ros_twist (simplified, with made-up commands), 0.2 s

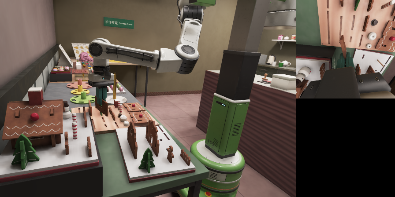R 814 124 134, 0 0 -100, -96 -29 0, 7. Base. Camera 927 888 404, -38 -87 -31, -92 38 7

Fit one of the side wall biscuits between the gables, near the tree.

twist: {linear: {x: -0.070, y: 0.144, z: 0.047}, angular: {x: 0.01, y: 0.00, z: 0.70}}
gripper: {position: 0.008}
cmd_vel: {linear: {x: 0.000, y: 0.000}, angular: {z: 0.00}}
